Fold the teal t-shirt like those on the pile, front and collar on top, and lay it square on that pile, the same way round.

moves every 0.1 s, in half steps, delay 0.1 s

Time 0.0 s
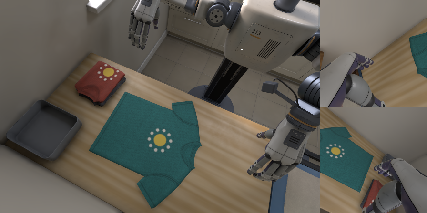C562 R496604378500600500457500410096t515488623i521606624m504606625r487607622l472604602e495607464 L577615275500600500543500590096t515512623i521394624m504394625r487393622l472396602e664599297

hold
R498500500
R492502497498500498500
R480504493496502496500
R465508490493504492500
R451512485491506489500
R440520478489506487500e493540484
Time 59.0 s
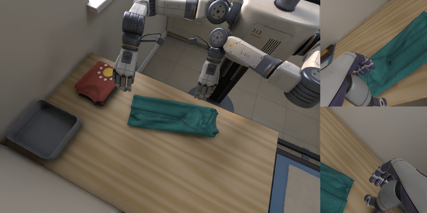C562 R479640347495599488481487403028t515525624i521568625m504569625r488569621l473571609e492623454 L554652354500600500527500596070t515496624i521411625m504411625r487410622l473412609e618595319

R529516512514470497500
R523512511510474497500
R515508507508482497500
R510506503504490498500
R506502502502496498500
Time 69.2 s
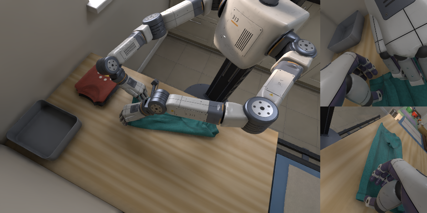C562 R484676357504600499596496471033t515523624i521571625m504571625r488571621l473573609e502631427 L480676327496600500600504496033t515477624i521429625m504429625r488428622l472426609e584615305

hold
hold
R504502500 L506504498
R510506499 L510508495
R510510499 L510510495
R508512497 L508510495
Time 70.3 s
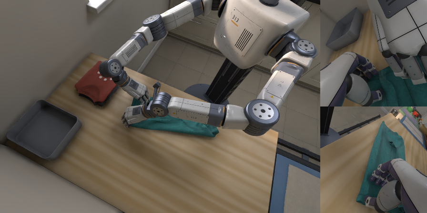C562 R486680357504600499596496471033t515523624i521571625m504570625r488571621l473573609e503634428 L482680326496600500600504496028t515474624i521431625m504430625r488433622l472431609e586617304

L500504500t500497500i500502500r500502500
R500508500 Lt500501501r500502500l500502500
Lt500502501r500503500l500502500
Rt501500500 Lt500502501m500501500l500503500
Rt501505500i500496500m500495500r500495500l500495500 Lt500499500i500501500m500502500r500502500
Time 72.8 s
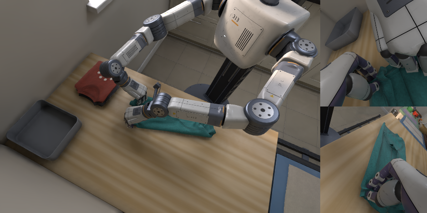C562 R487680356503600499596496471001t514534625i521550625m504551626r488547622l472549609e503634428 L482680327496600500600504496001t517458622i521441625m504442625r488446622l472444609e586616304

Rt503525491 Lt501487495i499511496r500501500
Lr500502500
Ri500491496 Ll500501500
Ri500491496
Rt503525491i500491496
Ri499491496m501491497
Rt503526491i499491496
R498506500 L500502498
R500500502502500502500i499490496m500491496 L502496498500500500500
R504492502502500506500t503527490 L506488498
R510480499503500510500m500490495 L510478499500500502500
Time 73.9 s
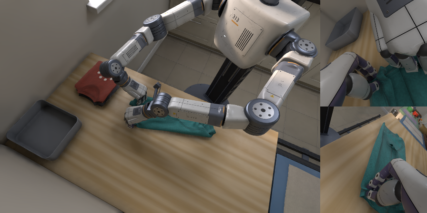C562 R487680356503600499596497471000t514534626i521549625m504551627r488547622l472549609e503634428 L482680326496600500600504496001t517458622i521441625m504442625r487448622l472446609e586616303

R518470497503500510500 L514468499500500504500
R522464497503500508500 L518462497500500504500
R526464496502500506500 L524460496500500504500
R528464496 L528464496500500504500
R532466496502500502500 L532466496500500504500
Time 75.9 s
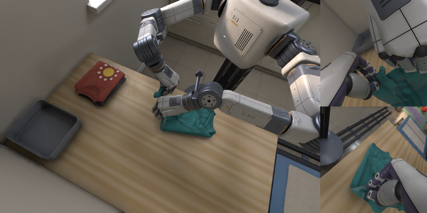C562 R517647352487599504595514472000t514534626i522549625m503549627r488547622l472549609e500625428 L512647322480598501598520496001t517457622i521441625m504442625r487448622l472446609e622601286

R510490499 L512490499
R506496500500500500500
hold
hold
hold
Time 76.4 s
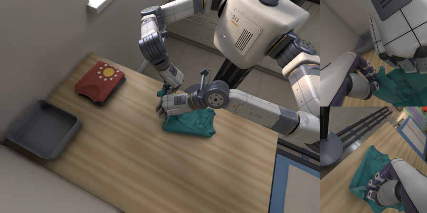C562 R519645352486599504595514472000t514534626i522549625m503549627r488547622l472549609e500623428 L514645322479598501598521496001t517457622i521441625m504442625r487448622l472446609e624601286

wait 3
R506498500502500502500 L506498498500500502500
R514494497 L514494497500500504500
R524492496500500504500e500484494 L526492496500500506500
R532492496500500506500e496470500 L532492496501500508500
R538494495503500508500e500472494 L538494495501500510500
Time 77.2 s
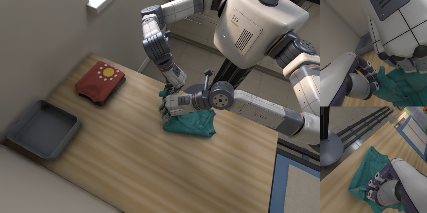C562 R522644351484599505595517472000t514534626i522549625m503549627r488547622l472549609e500622427 L518644321476597501597524496001t517457622i521441625m504442625r487448622l472446609e627602285

R542496493502500506500 L542498495501500510500
R542502491502500506500 L542502493501500510500
R538506493 L540508493501500508500m500506497
R536514494500500504500 L538516493501500508500
R536522496500500506500 L536524494501500508500
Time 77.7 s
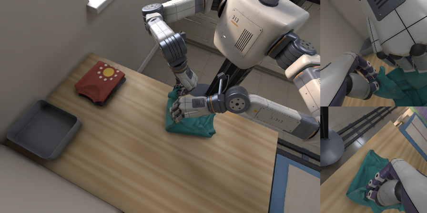C562 R532645349479598507594522472000t514534626i522549625m503549627r488547622l472549609e501618424 L528645320468595501595532496001t517457622i521441625m504442625r487448622l472446609e640605284

R536530494502500506500 L534528494500500506500
R534534494502500504500 L534532494500500506500
R534536494502500504500 L534536494501500508500
R534536494500500506500 L534538494501500508500
R534532494500500506500 L534534494501500508500
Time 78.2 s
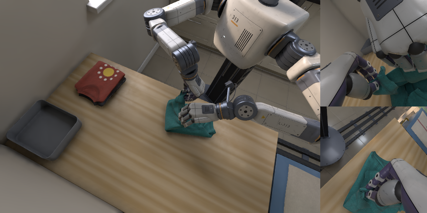C562 R541653348474596508592527473000t514534626i522549625m503549627r488547622l472549609e504622420 L537653318461592502592539496001t517457622i521441625m504442625r487448622l472446609e655611285

R534530494500500504500 L536532496501500508500
R534530494502500504500 L534530494501500508500
R534530494502500504500 L534530494500500506500
R534530494500500506500 L534532494500500506500
R534530494500500506500 L534532494500500506500
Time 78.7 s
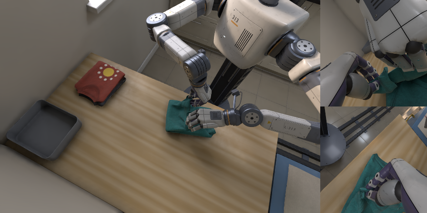C562 R549660346470595510591531473000t514535626i522549625m503549627r488547622l472549609e506624417 L545660316456590502590544496001t517457622i521441625m504442625r487448622l472446609e664615287

R534530494e513504483 L534530494501500508500
R534530494502500504500 L532530494501500508500
R532530496502500506500 L534530494501500508500
R534528496 L532530494500500506500
R530526496500500504500 L532528494500500506500
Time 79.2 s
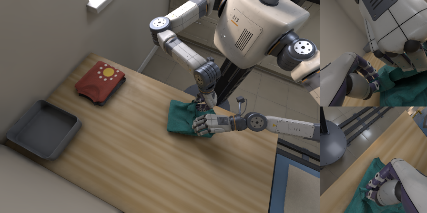C562 R558669345466593511589536474000t514535626i522549625m503549627r488547622l472549609e511627411 L554669315449586502586551497001t517457622i521441625m504442625r487448622l472446609e675617292

R526522496e511494483 L526524494
R520516497500500502500e505482488 L520518497500500504500
R514510497500500502500e503480490 L514512499
R508506499
L502502500
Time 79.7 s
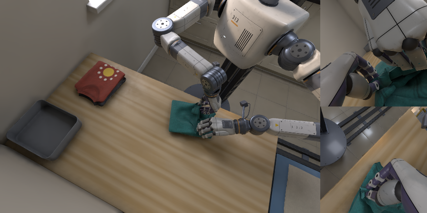C562 R563673344463592511589538474000t514535626i522549625m503549626r488547622l472549609e512624408 L558673314447585503585553497001t517457622i521441625m504442625r487448622l472446609e679617294

hold
hold
hold
R504504500 L506502498
R510506499 L510504497
R514506497 L512506497
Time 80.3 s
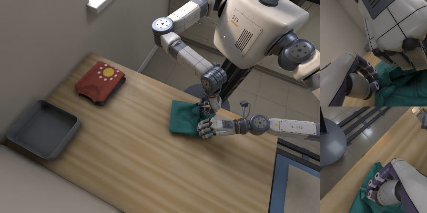C562 R563673344464592511589538474000t514535626i522549625m503549626r488547622l472549609e513625408 L559673314447585502585553497001t517457622i521441625m504442625r487448622l472446609e680617294

R514506497 L512508499
R512506497 L512508499
R510506499 L512506499
R506504500
R504502500
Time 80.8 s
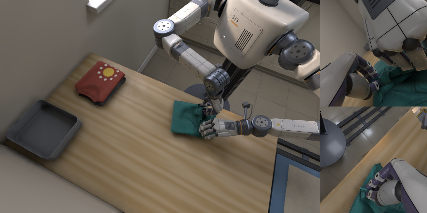C562 R566674343464592511589538474000t514535626i522549625m503549626r488547622l472549609e514625407 L562675314447585503585553497001t516457622i521441625m504442625r487448622l472446609e682616295

hold
hold
hold
Rt502522492i498494497m501496497r499503500l499503501 Lt500491496i500508497m501503498r500497500l500497501
R500498500500500498500t501503498i500511502m501511500r498517502l497515503 L502498498500500498500t499508501i500495500m500491500r499488501l497488502
Rt501481500i500529502m500527501r497536502l499531502 Lt499527503i500479501m500481501r500477501l499474502
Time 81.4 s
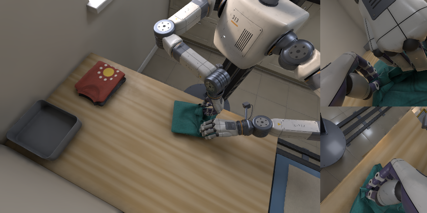C562 R567675343464593511589538474000t515537625i522552626m503552626r487551622l471553611e514626407 L562675314447585503585553497002t516458622i521441625m504440625r487444622l472442610e682615295

R502496500500500498500t500472500i500532500m500534499r499532501l502530500 L502496500500500496500t499534502m500476500r500475500l501478501
R502496500500500498500t500471500i499526499m501527499r501519498l503523497e498490500 Lt499528501i500479500r501482499l502482499
R502496500498500496500t500485499i499513498m501513498r503508498l503510498e494484502 L500496500500500496500m500489499r501490499l502490498
R500498500498500496500t500495499r502505498l501507498e492482505 L500496498500500494500r500493499l501492498
R500496500498500494500e491488509 L500494500499500492500t500503500m500498500r500495499
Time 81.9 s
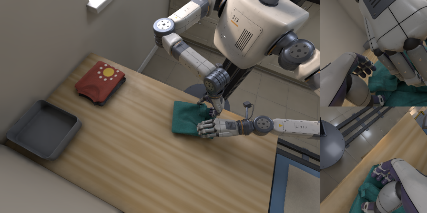C562 R567674343466594510590535473062t515508625i521585626m504585625r487584622l473586610e513623407 L562674313451587502587550497061t515491624i521415626m504415625r488418622l472414610e682615295

R498494500497500492500 L500492500499500488500
R500490500497500488500 L500492500499500484500t501500500
R500488502497500486500 L498488500499500480500t500499500
R498488502495500482500 L498488502498500476500
R496488500495500480500 L498486502498500474500
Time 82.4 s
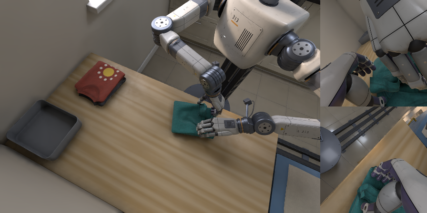C562 R568671343477597507593524473062t515508624i521586626m504585625r488586621l473588609e510625411 L563672313464593501593536496063t515492624i521415626m504415625r488414621l473412609e680614294

R496488500495500480500 L496486502500500472500
R496488500495500482500 L494486502500502472500
R494488500495500482500 L492488503500502472500
R492488501495500480500 L490488503498500474500
R488490501495500480500 L490488505498500474500
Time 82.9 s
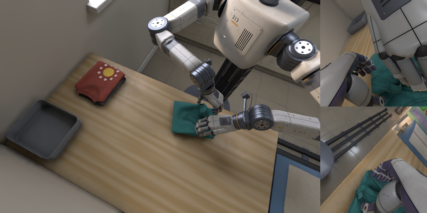C562 R567668343491600503596509472062t515508624i521586626m504585625r488586621l473588609e508629415 L562669314485599501599515495062t515492624i521415626m504415625r488414621l473412609e674615291

R488490501495500482500 L488488505498500474500
R488492501495500484500 L488490503498500476500
R492494499497500488500 L490492503499500482500e459494487
R494496500497502492500 L494494502499500488500
R498496500498500494500 L496496502500500494500
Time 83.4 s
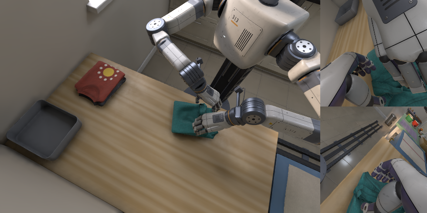C562 R565666343506600499596494471062t515508624i521586626m504585625r488586621l473588609e506634421 L560666315505600500600495495062t515492624i521415626m504415625r488414621l473412609e660615286

hold
hold
hold
R498504498500500498500 L498504502500500496500
R494510496500500496500 L496508506500500494500
R490516495497500492500 L493514511499500492500
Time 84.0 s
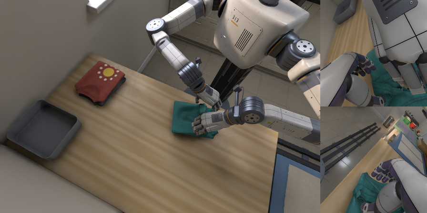C562 R565667343508600498596492472062t515508624i521586626m504585625r488586621l473588609e506636421 L560667315508600500600492495062t515492624i521415626m504415625r488414621l473412609e658616286

R490520495497500490500 L491518511499500490500
R492524495497500488500 L493524511499500488500
R496528496497500490500 L497526508499500488500
R498528498498502494500 L500528504
R502524500 L502524500
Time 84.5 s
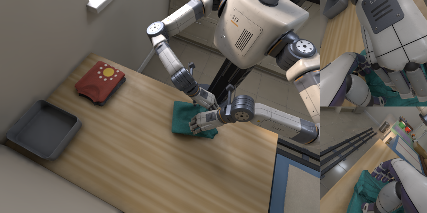C562 R563672342516599496595483472062t515508624i521586626m504585625r488586621l473588609e508642424 L559672318517599499598483495062t515492624i521415626m504415625r488414621l473412609e651618285

R504520500500500500500e500504502 L504520500
R506514500 L504514500
R506508498 L508508499
R510504499 L512504497
R520502499 L520502497
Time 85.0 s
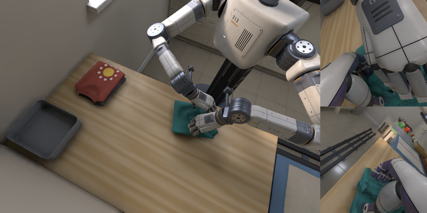C562 R564676341517599495594483472062t515508624i521586626m504585625r488586621l473588609e508643424 L560676317517599499598483495062t515492624i521415626m504415625r488414621l473412609e653619285

R528500496 L526502496
R534502494 L532502496
R536502494 L536502494
R536502496 L538502493
R538502495t500501500 L538502493
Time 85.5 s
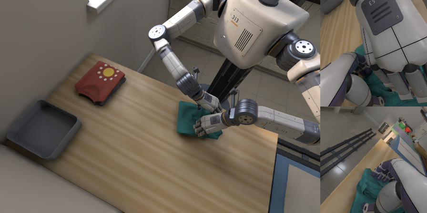C562 R571677340516599496594483472063t515508624i521586626m504585625r488586621l473588609e510644420 L567676316517599499599483496062t515492624i521415626m504415625r488414621l473412609e662617287

R540502495 L538502495
R538500493 L538502495
R538500493 L540504493
R538500493 L540504493i500501499
R540502495 L540502493
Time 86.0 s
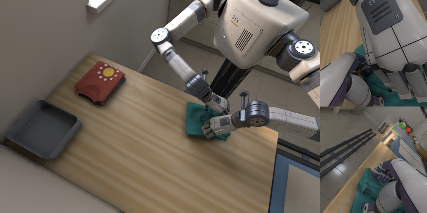C562 R581677339516599496594483472062t515508624i521586626m504585625r488586621l473588609e514645416 L577677315517599499599483495063t515492624i521414626m504415625r488414621l473412609e673615290

R540500495e513498483 L538500495
R534496496500500502500e507484482 L534496496500500502500
R528488494500500504500e503470478 L530490496
R518478497502500504500e495454478 L520478497502500504500i500500501
R510468497502500506500e491442481 L510468497500500506500m501500501
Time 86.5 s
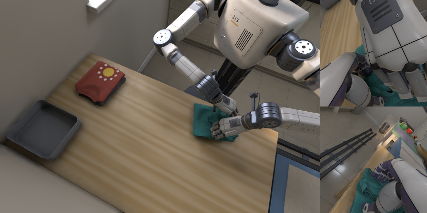C562 R590676338515599496595485472062t515508624i521586626m504585625r488586621l473588609e515639411 L586675314515599499599485495062t515492624i521415625m504415625r488414621l473412609e683612295

R500464500502500506500e489438485 L500466500501500508500
R496464500500500506500e489450493 L494466502500500506500m500501500
R488468501500500504500e488452497 L488468501500500506500m499500499
R482468501502500504500 L482468501500500504500
R476472502502500504500 L478470503500500504500
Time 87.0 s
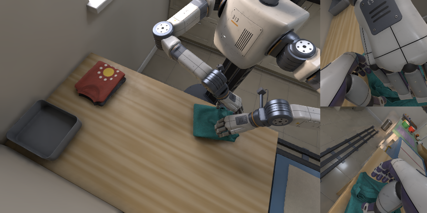C562 R589667338510599497595490472062t515509624i521586626m504585625r488586621l473588609e512626409 L585667314509600499599491495062t515492624i521415626m504415625r488414621l473412609e685611296

R476476504502500504500 L476474504500500504500
R478482503500500504500 L478482503500500504500
R482486503 L482486501
hold
R496498500
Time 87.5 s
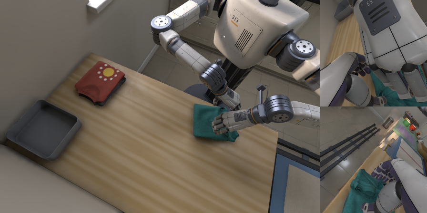C562 R583662339507600498596493471062t515509624i521586626m504585625r488586621l473588609e510623410 L580661314507600500600493495062t515492624i521415626m504414625r488414621l473412609e681612294

hold
L500500500
hold
R498500502500502500500
R494498502500506500500
R486498505500512502500 L500500498
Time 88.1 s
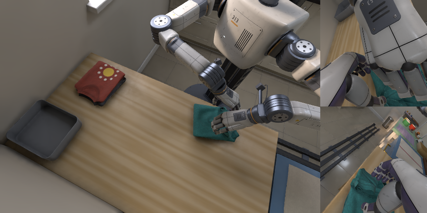C562 R583662339507600498595493470062t515509624i521586626m504585625r488586621l473588609e510623411 L579661314507600500600493495062t515492624i521415626m504414625r488414621l473412609e681612294

R481496509500516502500 L498500496
R475496512502520502500 L498498496
R471496514502526502500 L498498496
R469498512500528502500e476480534 L498498494
R473498512500528502500e474478538
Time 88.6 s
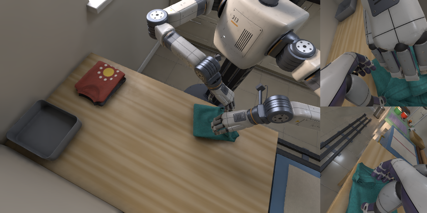C562 R576661342505600498587495452062t515509624i521586626m504585625r488586621l473588609e504619418 L579661313507600500600493495062t515492624i521415626m504414625r488414621l473412609e680612294

R475498512500528502500e480480531 L498498496
R477498510502528502500e482480529
R476500508502528502500
R480498505502528502500
R484500503500528500500 L500500500
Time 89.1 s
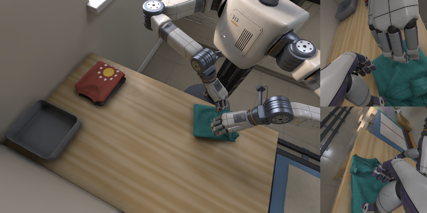C562 R570660344503600498573497432062t515509624i521586626m504585625r488586621l473588609e500614425 L579661313507600500600493495062t515492624i521415626m504414625r488414621l473412609e680612294

R484500501500528500500 L500498500
R484502499500528500500
R486502497500528500500
R486502495500528500500 L498500502
R484502493500528502500
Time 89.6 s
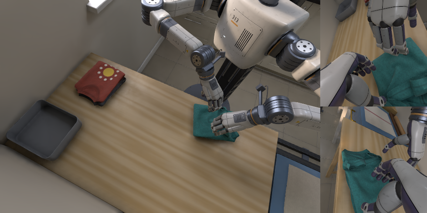C562 R566661344503600497554496416062t515509624i521586626m504585625r488586621l473588609e499612428 L578660313507600500600493495062t515492624i521415626m504414625r488414621l473412609e680612294

R483504489500528502500 L498498502
R485506487500528500500e502492496 L500498502
R485506487500528500500e500494498 L500498504
R485506487500528500500e502498494 L500500504
R485508485500528500500e503502492 L498500504
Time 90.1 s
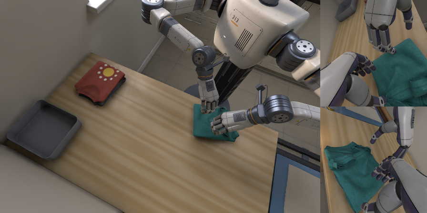C562 R562662341501600497533497406062t515509624i521586626m504585625r488586621l473588609e499610428 L578660313507600500600493495062t515492624i521415626m504414625r488414621l473412609e680612294

R487508483500528500500 L498500504
R487510483500528502500 L500500504
R491508483500528502500 L502498504
R493514482500528500500 L502500506
R497522478500528500500 L505504508500500498500
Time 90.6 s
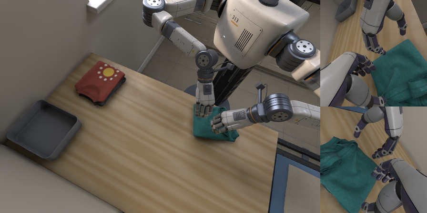C562 R559664336501600497506497400062t515509624i521586626m504585625r488586621l473588609e501612424 L579660315507600500600493495062t515492624i521415626m504414625r488414621l473412609e679612293

R500532476502526500500 L505506508500500496500
R504536474502524502500 L507508508500500496500
R507532478500520502500 L507508508500500496500
R507524484500514500500 L507506508
R503520492500508500500
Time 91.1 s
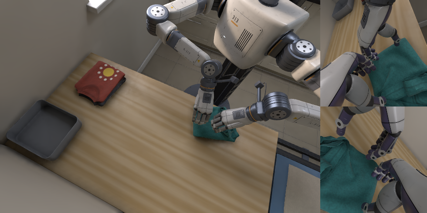C562 R560672330500600498487498401062t515509624i521586626m504585625r488586621l473588609e505617416 L580662317510600499599490495062t515492624i521415626m504414625r488414621l473412609e679612293

R502520496500504500500
R500520498
R500522500e502504498
R500522500e502504498
R500522500e502510500 L500500500
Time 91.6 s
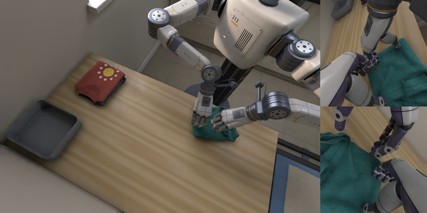C562 R560677330500600498485498401062t515509624i521586626m504585625r488586621l473588609e506619415 L580662317510600499599490495062t515492624i521415626m504414625r488414621l473412609e679612293

R500518500
hold
hold
Rt501500500
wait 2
R496504502 L498500502
R490504503i500499500m500501501 L496500504
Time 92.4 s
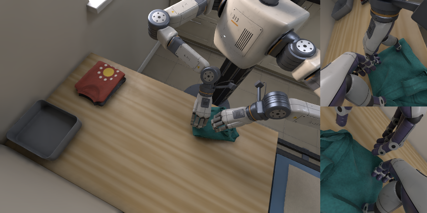C562 R560679330500600498485498401062t515508624i521586625m504585625r488586621l473588609e506621416 L580662317510600499599490495062t515492624i521415626m504414625r488414621l473412609e679612293

R482504503 L494500506500502498500
R476504504 L493500509500504498500
R468504504m500501500 L489500511500504498500
R466504504 L487500513500504498500
R464504504t498499501 L487500513500504498500
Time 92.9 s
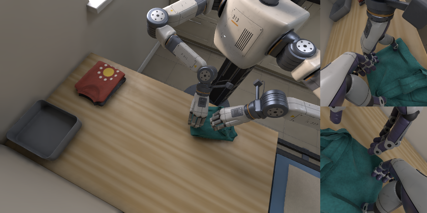C562 R556679331500600498485498401062t516508624i521585625m504585626r488586621l473588609e505621418 L579662319511599499599489493062t515492624i521415626m504414625r488414621l473412609e676612292

R466504504 L489502511500506498500
R464504506 L489502513
R464504506t498500500 L489500513500504500500
R464504504t499502500i500498500m500499500r500494500l500494500 L489500515500506498500
R466504504t499508499i500495500m500497499 L489500513
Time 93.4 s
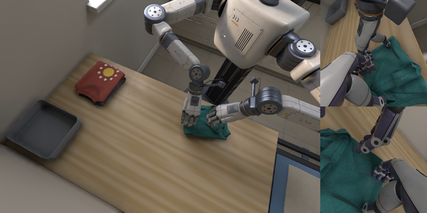C562 R548679332500600498485498401062t516508625i521585625m504585626r488586621l473588609e501620424 L576662323512599498599488489062t515492624i521415626m504414625r488414621l473412609e670613289

R468504504t500514499i500492500m500496500 L489502511500504498500
R472504504i499492500m500495500r500496500l500497500 L491500509
R476504504t499508499i500494500m500495500r500494500l500495500 L493500509500504500500
R484504503i500495499m500494499r500492500l500492500 L494500506
R490502501t498501500m500494500r500492500l500492500
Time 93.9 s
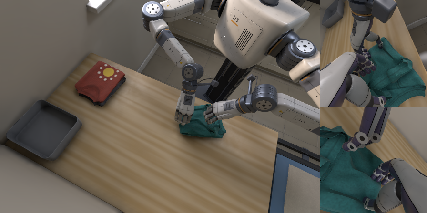C562 R541679333500600498485498401042t517521624i521576625m504579625r488577621l473579609e500620428 L574662325513599498598487485062t515492624i521415626m504414625r488414621l473412609e666614288

Rt498499500i500498500
Rr500497500l500497500
Rm500498500r500498500l500497500
Ri500499500r500498500
Rt499498500i500500501m499500500r500499500l500499500 L498502502
Rt499494500i500505500m500505500r500507501l500506501 L494504504500500498500
Rt499489501i500511500m500510500r500513501l500515501 L491508509e484496493
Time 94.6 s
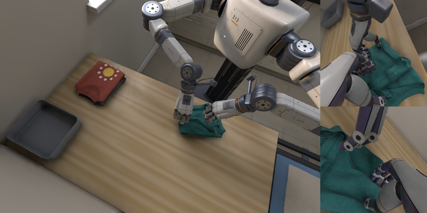C562 R541679333500600498485498401039t516520624i521573626m504574625r488569621l473571609e500620428 L573662326513599498598487485062t515492624i521415626m504414625r488414621l473412609e665614288

Rt499488501i500512500m500512500r500513501l500517500 L487512513500500498500
R498500502t499489501r500512499 L485514517500500498500
Rt499490500i500504500m500504500r500507499 L485520517500500496500
R500500502t499491499e498492502 L487524515
L489526511500500498500
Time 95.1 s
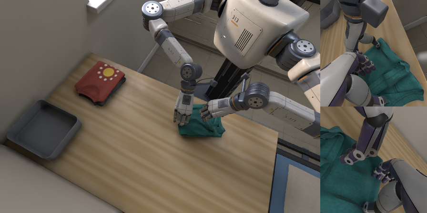C562 R540679333500600498485498401062t515508625i521585626m504586625r488586622l473589609e499619428 L570666329516599498598484485062t515492624i521415626m504414625r488414621l473412609e658615286

R500500500t499494499m500501500 L493526509500500498500
L496528504
Rt500497500 L496528502
Ri500502499 L498528500
Rt500499500 L498522500
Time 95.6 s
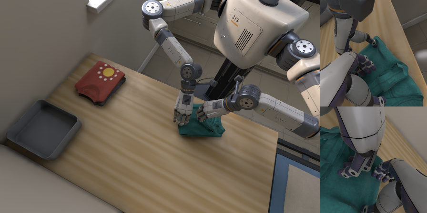C562 R540679333500600498485498401066t515504624i521585626m504586625r488587621l473589609e499619428 L569673331517599498597483485062t515492624i521415626m504414625r488414621l473412609e655618285

L500518500
Rt500500501 L500512500
hold
Rt500500501
Rt500501500i500501501
